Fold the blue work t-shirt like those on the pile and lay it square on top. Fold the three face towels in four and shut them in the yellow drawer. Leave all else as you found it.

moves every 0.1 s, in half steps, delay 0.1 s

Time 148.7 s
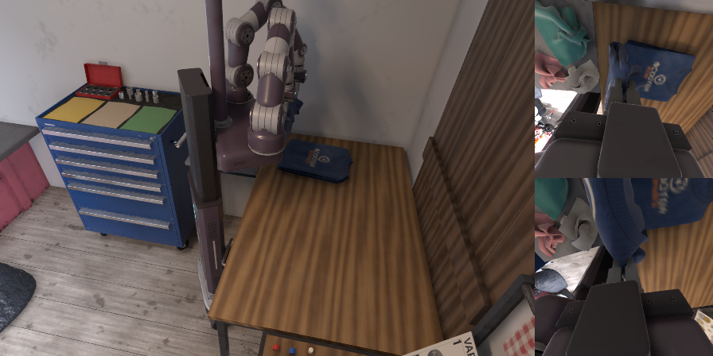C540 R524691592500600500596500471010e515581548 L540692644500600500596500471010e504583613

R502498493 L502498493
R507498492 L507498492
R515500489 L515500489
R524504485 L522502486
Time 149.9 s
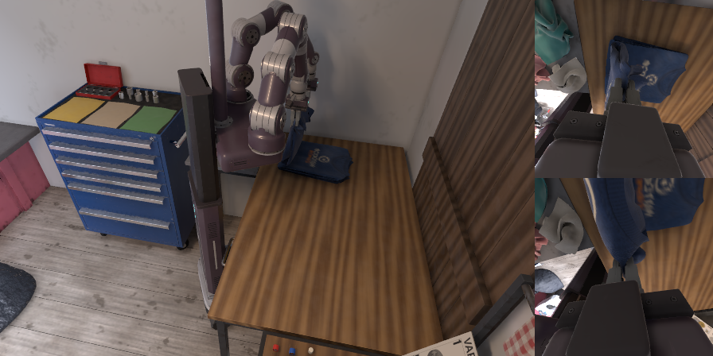C540 R539700586500600500596500472010e524585549 L555700638499600500596500472010e516591613

R527538490 L526536488
R527534490 L526534488
R528532487 L526532488
R528530487 L528530487
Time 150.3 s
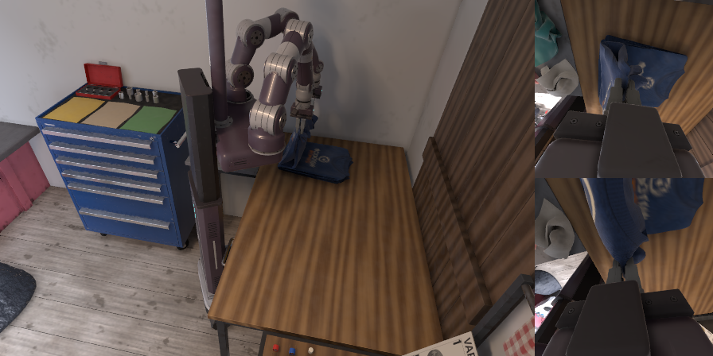C540 R545709584500600500596500472010e530591552 L561709636499600500596500472010e523598614

R529530489 L528530487
R529532489 L529532489
R529532489 L529532489
R528534487 L528532487
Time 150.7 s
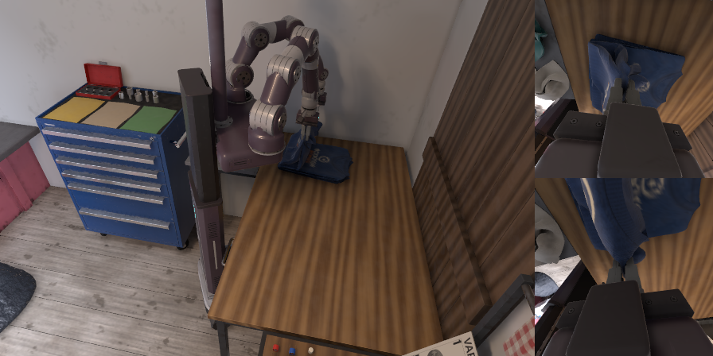C540 R552716582500600500596500472010e536597554 L567716634499600500596500472010e529605615

R526534488 L526532488
R523534488 L525534490
R525534490 L525534490
R525536490 L525534490
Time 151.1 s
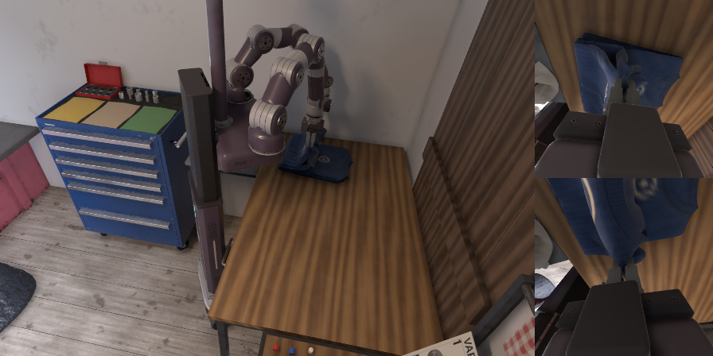C540 R558724580499600500596500472010e541604555 L574724633499600500596500472010e534613614

R523536491 L523536491
R523534491 L522534489
R519530491 L519528491
R514522492 L512522493
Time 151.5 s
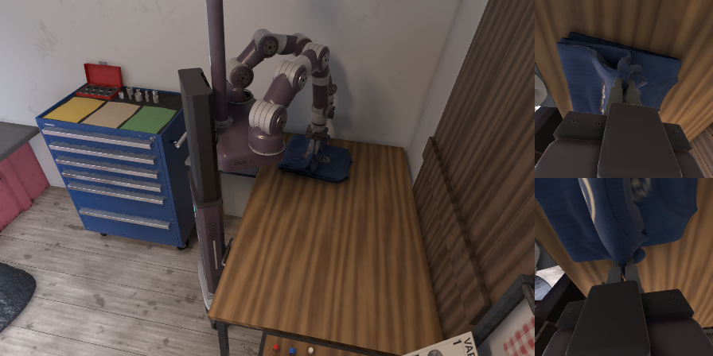C540 R564733579499600500596500472010e547612556 L579733631499600500596500472010e539621614

R509514496 L508514494
R504508495 L504508495
R500502497
L499498498
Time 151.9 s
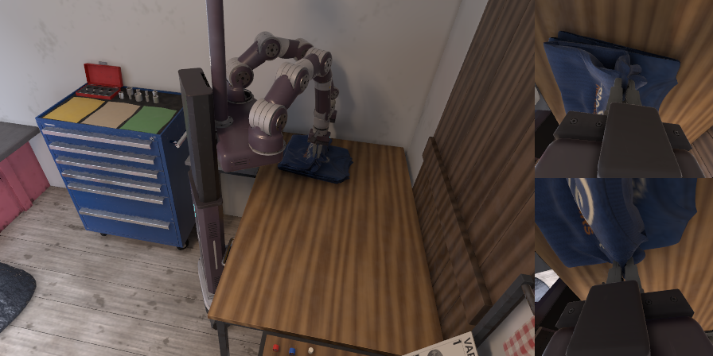C540 R567737578500600500596500472010e549615556 L582737630500600500596500472010e540626613

hold
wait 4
R500500497 L500500497
R502504496 L502502496
R505508494 L505506494
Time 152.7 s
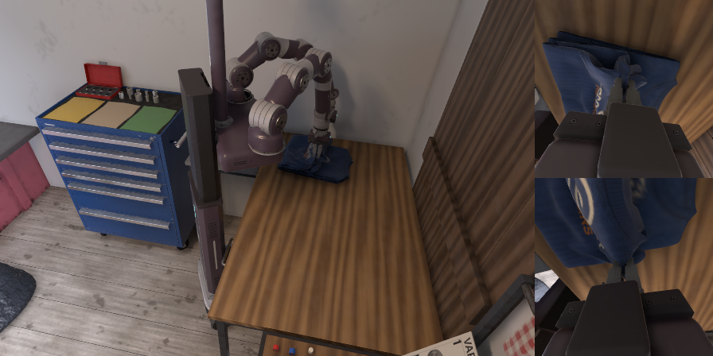C540 R567737578500600500596500472010e549616556 L582737630500600500596500472010e540626613

R508512494 L508512494
R511516492 L511518492
R513520491 L514520492
R513524491 L514522492
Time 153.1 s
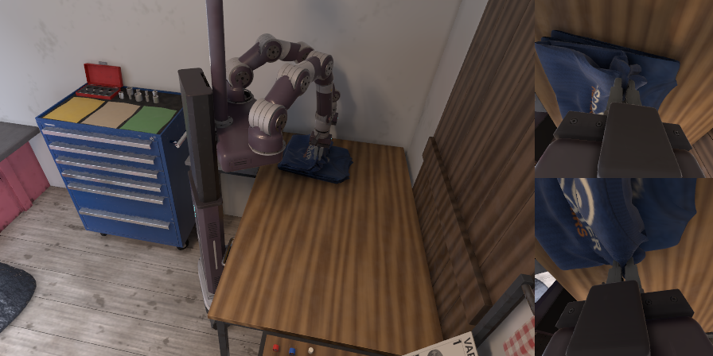C540 R569740577500600500596500472010e551619556 L584740629500600500596500472010e542630613

R514524492 L511524492
R512522493 L511522492
R511522492 L511522492
R511524492 L511524495
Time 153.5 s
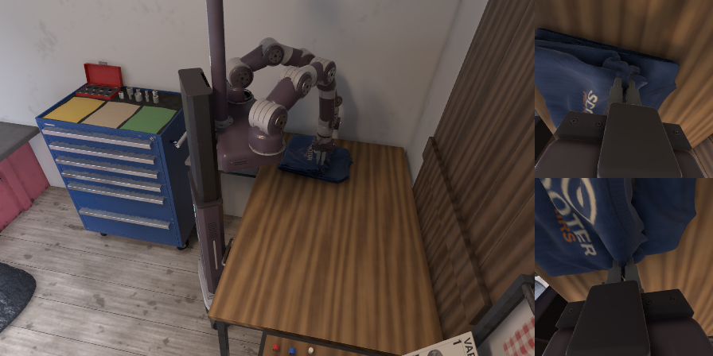C540 R572746576500600500596500472010e554624555 L587746628499600500596500472010e544636612

R511524495 L511524495
R509522496 L508522494
R506518495 L508516497
R503510498 L503512498
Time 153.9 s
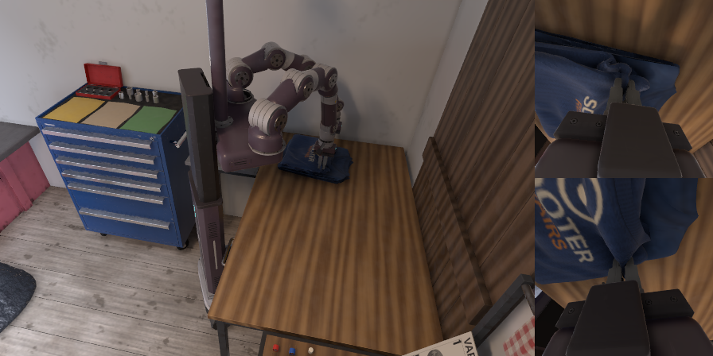C540 R575751575500600500596500472010e556629555 L590751627500600500596500472010e545643611

R500508497 L502508499
hold
L499506498
hold
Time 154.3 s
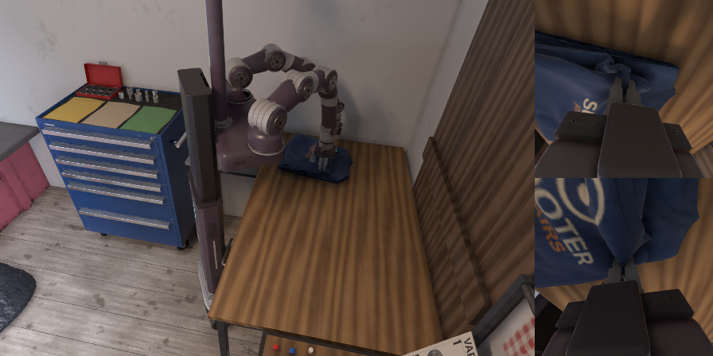C540 R575752575500600501596500472010e557631555 L591752627500600500596500472010e545645611

hold
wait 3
R499502498499500498510 L499504498502500499510
R500502497499500498508 L500504497502500499508
R505502496498500501513 L502502496500500500506
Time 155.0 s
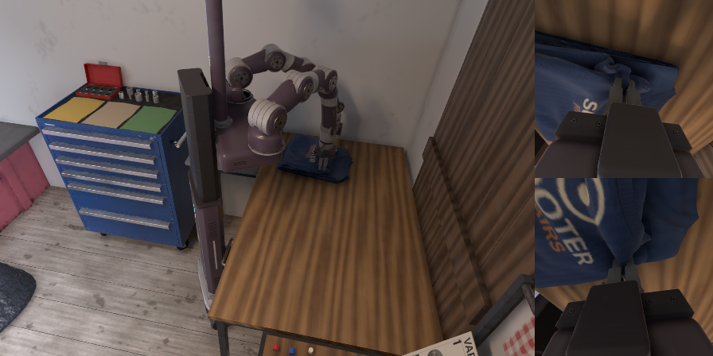C540 R575752575500600500596500472013e557631555 L591752627500600500596500472020e546645611

R506498495 L505498496
R506498495500500500508 L506500495500500500515
R506500495 L506500495
R506500495499500498508 L506498495500500500508
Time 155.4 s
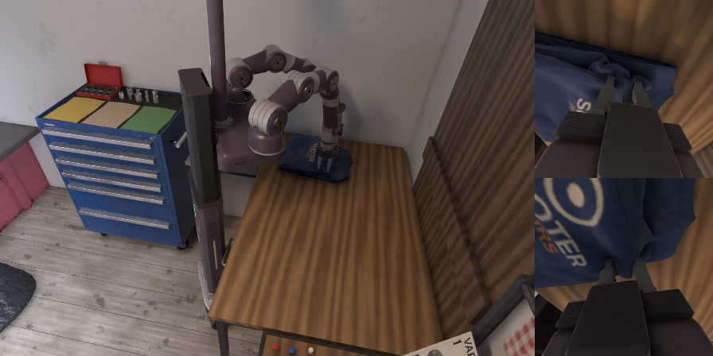C540 R577753574500600500596500472034e557631554 L592753626500600500596500472034e546646611

R506500495 L506500495
R506500495500500500508 L506502495499500498508
R508500494 L508500497
R506500495500500500508 L508500497502500499508
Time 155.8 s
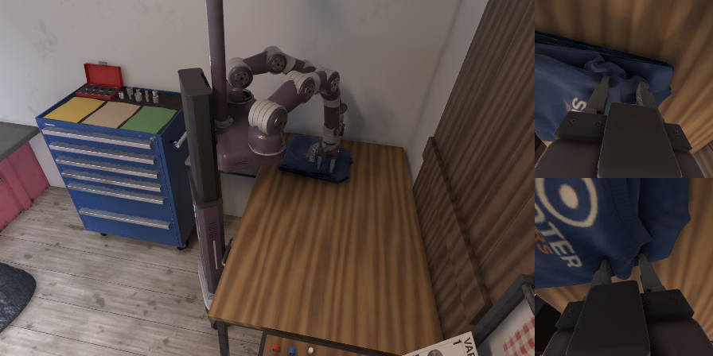C540 R579753574500600500596500472050e558632554 L594753626500600500596500472050e546647610

R508500497 L506500495
R508500497502500499508 L506500495500500500508
R506500495 L508500497
R506500495500500500508 L508500497500500500508
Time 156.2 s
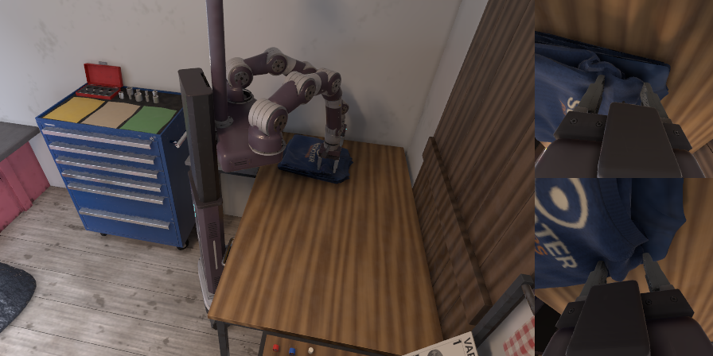C540 R581753573500600500596500472065e559632553 L596753625500600500596500472066e547649610

R509500496 L508500497
R506500495499500498509 L506500495500500497508
R508500497 L506498495
R508500497 L505500496
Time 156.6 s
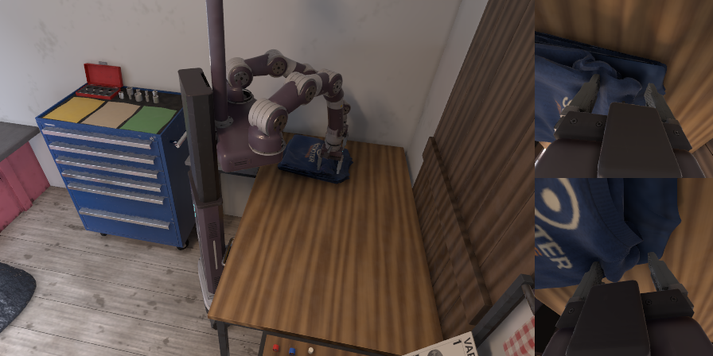C540 R583753572500600500596500472082e560633552 L598753625500600500596500472082e547651609

R505500496 L505500496
L503500498500500500500
hold
hold
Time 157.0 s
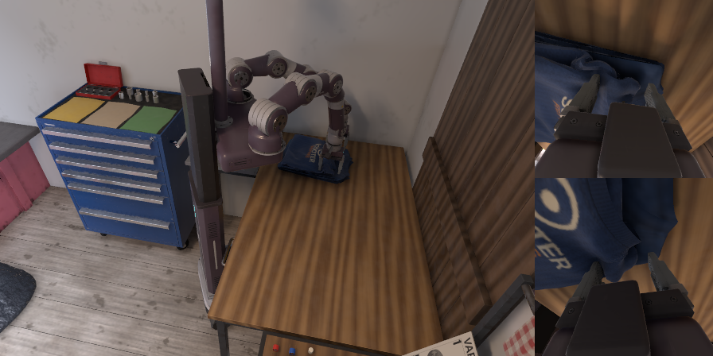C540 R584753572500600500596500472082e561633551 L599753624500600500596500472082e548652609

hold
R499496498 L499496498
R499492498 L499490498
R499484498 L497482500
R499474498500500500494 L496474498499500498495
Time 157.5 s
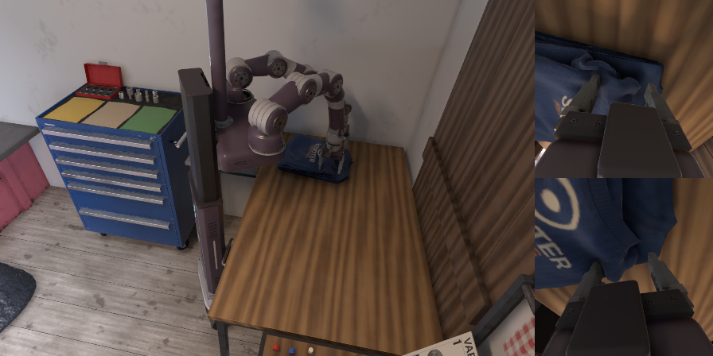C540 R584752572500600500596500472082e561633551 L599752624500600500596500472082e548651609

R497466500 L496464498
R499460498500502500474 L499458498500500500472
R505456496 L505456496
R512458493500500500485 L511458495500500500485
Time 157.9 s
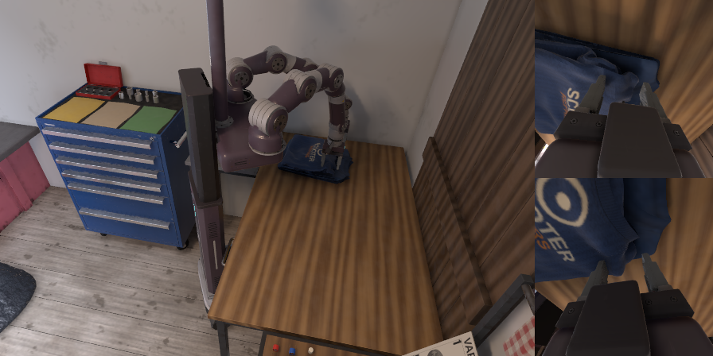C540 R584746572500600500596500471050e560626551 L599746624501600500596499472051e548643609

R515466494 L515464494
R515474494500500500495 L514474492500500500494
R511484495 L510482493
R506490498 L505488496
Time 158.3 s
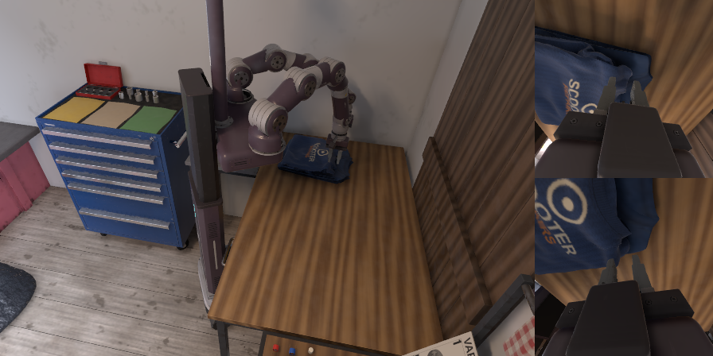C540 R587738571500600500596500471030e560620548 L602738623501600500596499472030e548639608

R502494499 L502494499
hold
hold
hold
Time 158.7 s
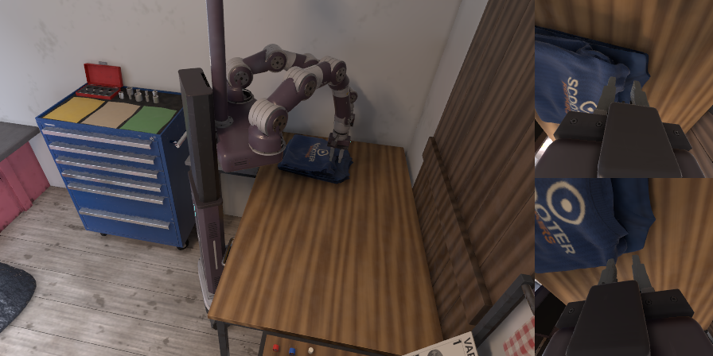C540 R588737571500600500596500471030e561620548 L603737623501600500596499472030e548639608

hold
hold
hold
L497498500
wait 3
R499498491502498499503
R499500481504496499513
R497502465510496497500
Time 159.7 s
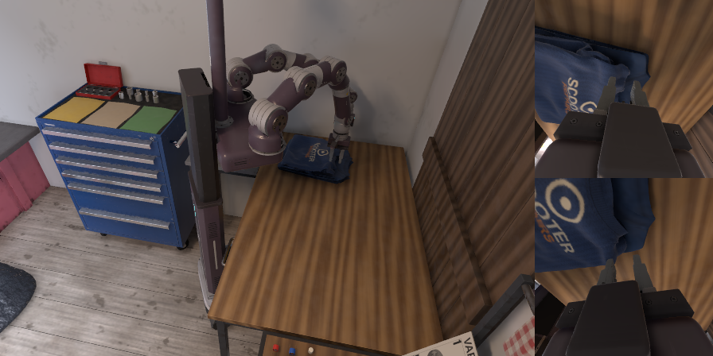C540 R588737570501600501596500472043e561619547 L603737623501600500596499472030e548639608

R495504452515494497516
R495510442519490496500
R496518434524486495514
R496526436525486494500
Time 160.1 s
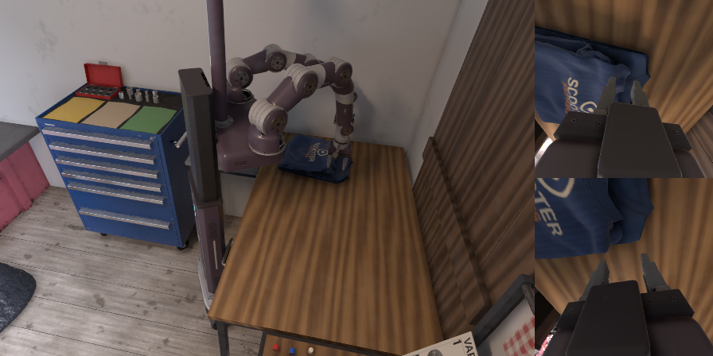C540 R587739559502599514598501478071e564617539 L603737623501600500596499472030e548639608

R491532447528486494509
R485546456529486496500
R487558465529486496506
R490560475528488497500
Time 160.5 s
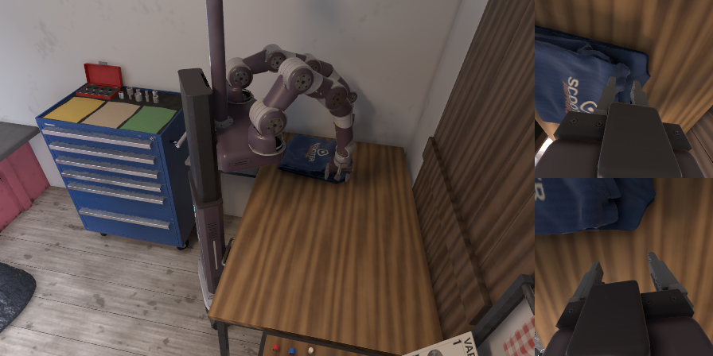C540 R587748548503593536599501489088e558629520 L603737623501600500596499472030e548639608

R491554484522492499500
R491540491513494498500
R491524494509496499500
R492510499
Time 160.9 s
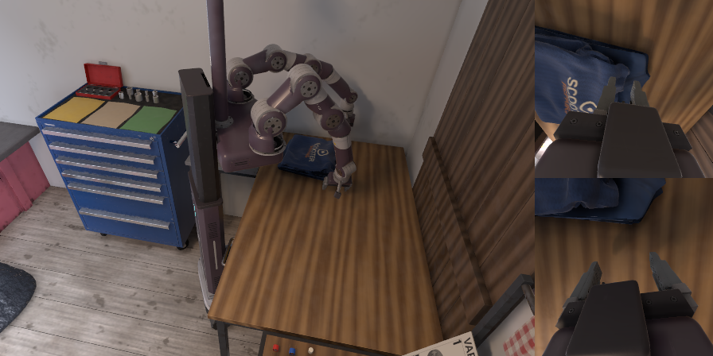C540 R586758545502587549600500495088e556644511 L604737623501600500596499472030e548639608

R494502499502500499503
hold
R497500500
hold
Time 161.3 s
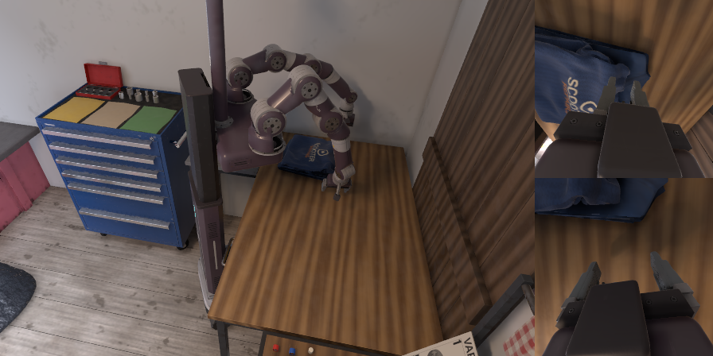C540 R586759545502586550600500495091e556646510 L603737623501600500596499472030e548639608

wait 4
R497498502
hold
hold
hold
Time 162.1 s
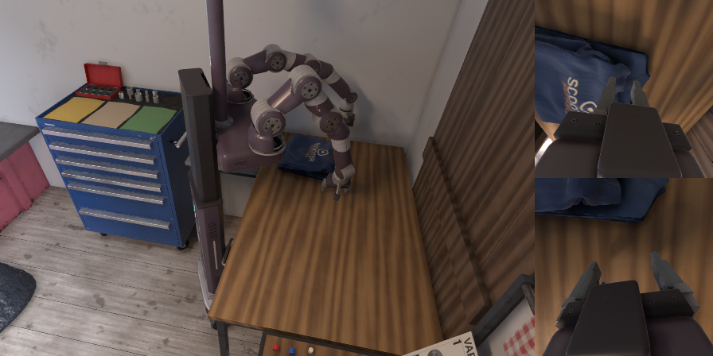C540 R586759546502587550600500495091e556646510 L603737623501600500596499472030e548639608

R497494500497502500497 L497496500
R498486501496502501500
R498474504493502500492 L497494500
R498464507488504501481 L497494500500500500496
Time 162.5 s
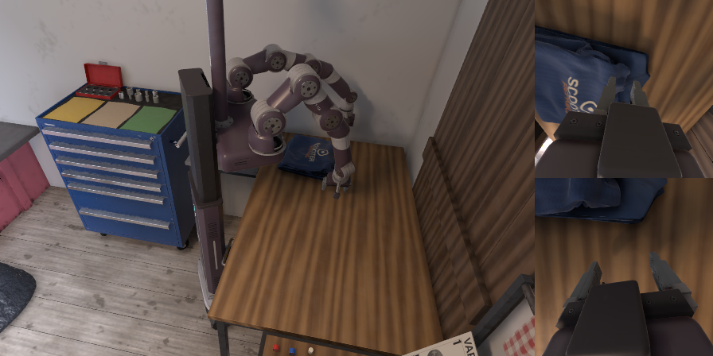C540 R586757546503588548600500494080e556645511 L603737623501600500596499472030e548639608

R498454511484506502500 L497494500
R499448516481508504488 L496494501500500500495
R497450520479508505500 L496494501
R498454524478508504489 L496494501
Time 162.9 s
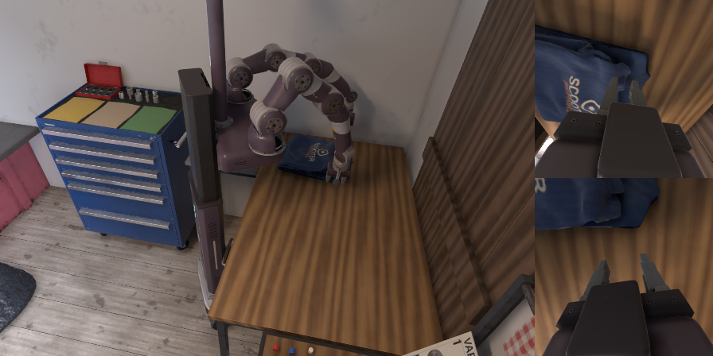C540 R585747548503593536599501489057e555633516 L603736623500600500596500472023e548638608

R496462525480508503500 L496496501
R497470527480508503488 L494498499500502500494
R497480530481508504500 L493498500
R496488535482508503489 L493498500500500500495
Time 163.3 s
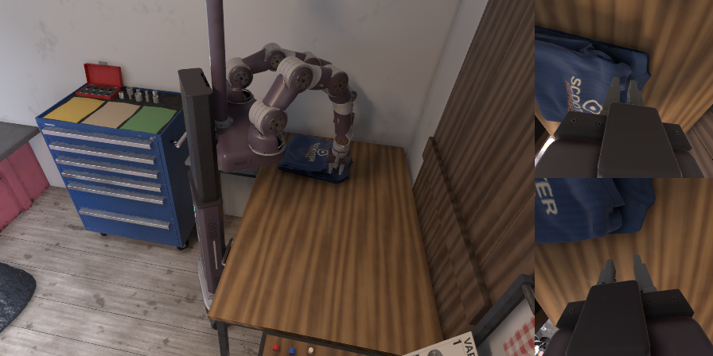C540 R585740554504598520598500482034e559620528 L602735623500600500596500471017e548637608

R497494547485508503500 L493500500
R497494557486508505488 L491502501500500503496
R498494558486508505500 L488504501
R499494553487508502496 L487508502500500500500
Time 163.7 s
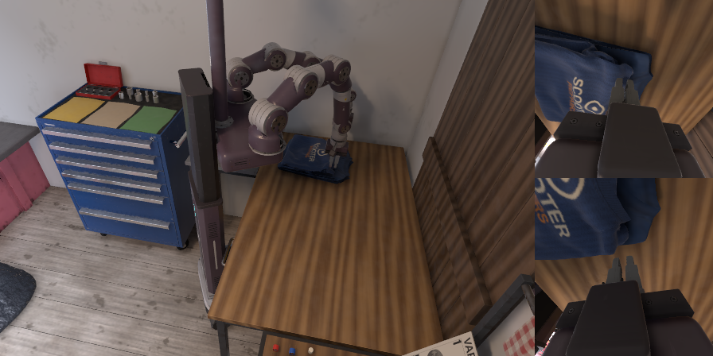C540 R584739565501600508597501476011e563617543 L601736624499600500596501471007e548637608

R494498536490506500500 L487510502
R490506520493506500500 L488516501
R490526510496504501500 L487532499
R492544503 L488546501500500500503
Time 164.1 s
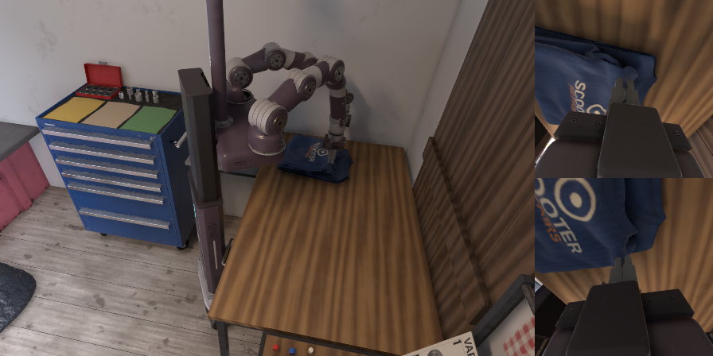C540 R583740572500600500596500472004e560620550 L599740625500600500596500471007e547638609

R494544499 L494542502500500500503
R497532500 L497530500
R497520500502500499497 L496520498
R499510498 L496510498502500499497
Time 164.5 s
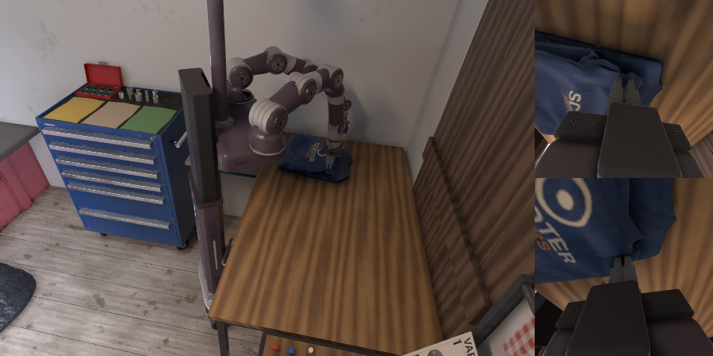C540 R582749573500600499596500472004e560628552 L598749625499600500596501471009e547645609

R498504497500500500506 L496504498
hold
L499498498
hold
hold
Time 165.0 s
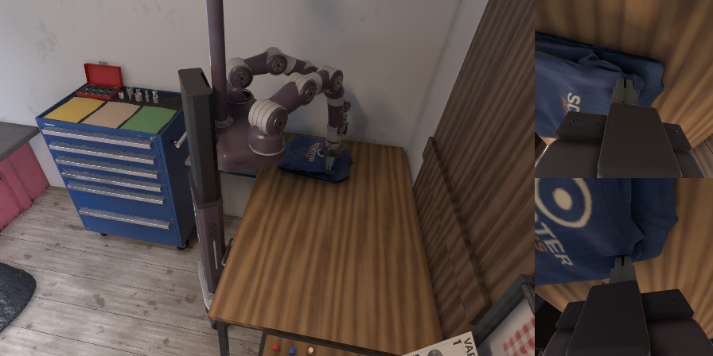C540 R582750572500600500596500472003e561630553 L598750625499600500596501471003e547647609

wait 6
R499500498 L499500498
R499502498 L499502498
R499502498 L499502498
R499502498 L499502498
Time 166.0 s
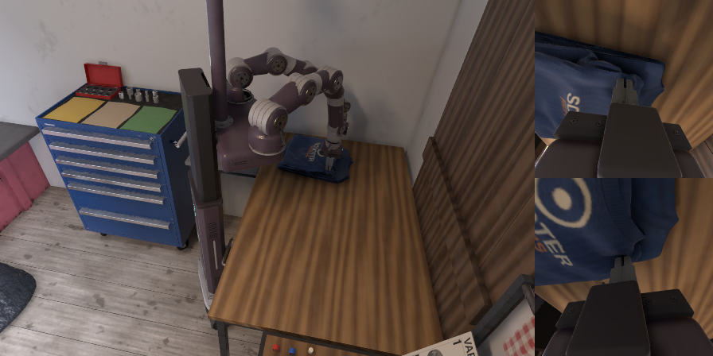C540 R582751572500600499596500472003e561630553 L598750625499600500596501471003e547647609

L496502498
R498502497
L499500498
R499500498
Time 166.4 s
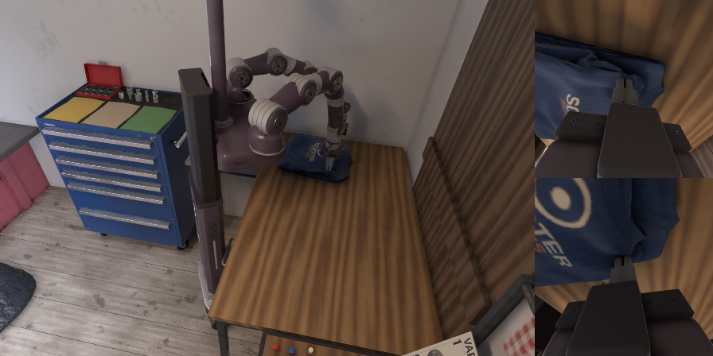C540 R582751572500600500596500472003e561631553 L598751625500600500596501471003e547648609

L499500498
R500500497 L500500497
R505502496 L505500496
R508500497 L506500495
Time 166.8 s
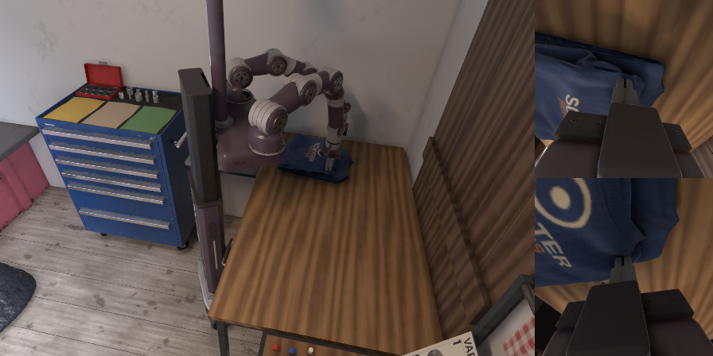C540 R583751572500600499596500472003e561631553 L598751625499600500596501471003e547649609

R509500496 L506500495
R509500496 L508500494
R509500496 L509500496
R508500494 L506502495
